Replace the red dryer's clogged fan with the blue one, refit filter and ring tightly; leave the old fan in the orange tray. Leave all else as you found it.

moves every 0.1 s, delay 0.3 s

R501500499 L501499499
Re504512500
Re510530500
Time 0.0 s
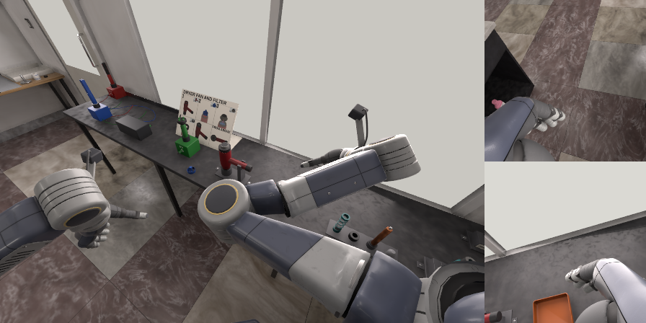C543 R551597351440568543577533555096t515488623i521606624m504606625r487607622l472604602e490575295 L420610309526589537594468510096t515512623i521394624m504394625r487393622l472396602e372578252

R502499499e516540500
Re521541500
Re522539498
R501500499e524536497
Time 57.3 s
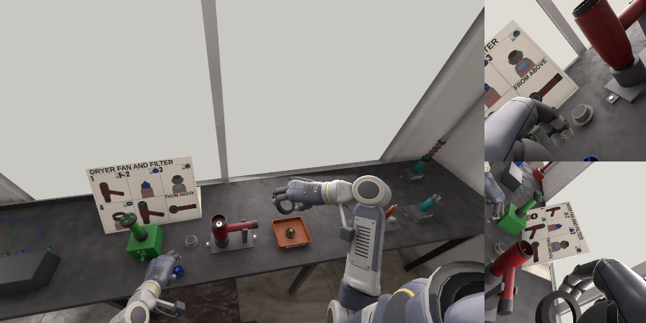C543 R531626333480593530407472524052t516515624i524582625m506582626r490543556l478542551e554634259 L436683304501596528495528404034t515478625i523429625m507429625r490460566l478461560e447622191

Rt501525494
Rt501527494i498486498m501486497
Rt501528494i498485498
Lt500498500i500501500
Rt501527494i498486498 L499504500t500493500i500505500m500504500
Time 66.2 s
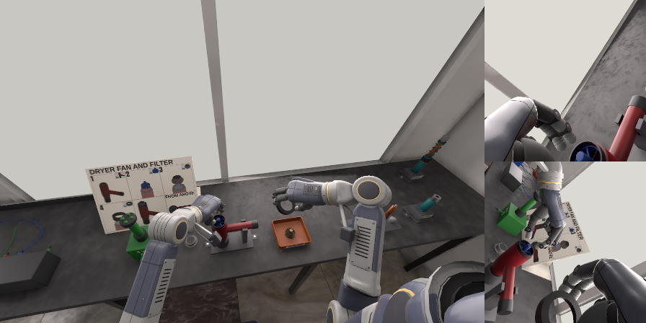C543 R531626333480593530407472524052t516515624i524582626m506581625r490543556l478542551e554634259 L471646335507598519457520412027t515474624i524432626m507432625r490459559l478459554e440635234

L454516499500508516500r500500502l500500502
L463528499499506512500r500500502l500500502
L475540499r500500502
L486548499500500502500r500500502
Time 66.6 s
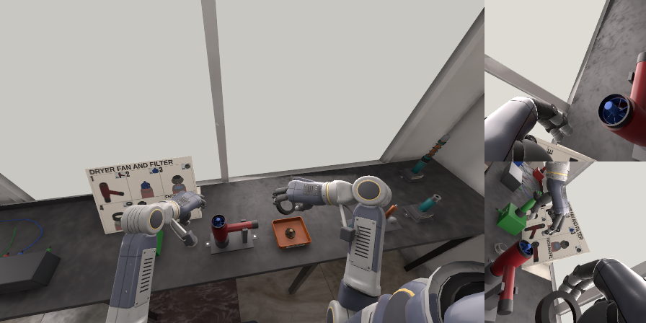C543 R531626333480593530407472524052t516515624i524582626m506581625r490543556l478542551e554634258 L451645335489598519445510417050t515485624i524421626m507420625r490459562l479461557e440635238

L495551499r500500502
L499550499
L500548499
L500539499
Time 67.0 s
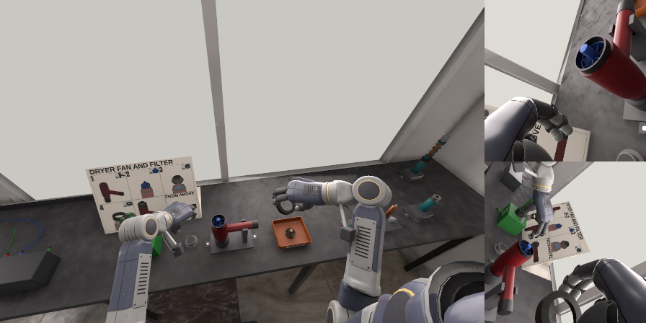C543 R531626333480593530407472524052t516515624i524582626m506581625r490543556l478542551e554634258 L441663335482597518442504419050t515486624i524421626m507420625r490459565l479461559e441635234

L500529499
L500517498
L500506498
hold
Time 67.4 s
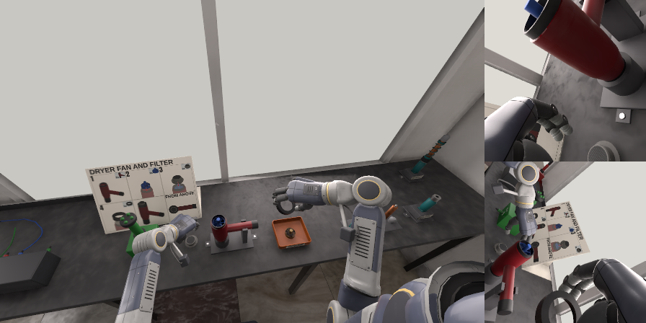C543 R531626333480593530407472524052t516515624i524582626m506581625r490543556l478542551e554634258 L441682335482597518442504419050t515486624i524421626m507420625r490459566l479461559e442635230

hold
L501507499
L501514499
L500517499
L500517499
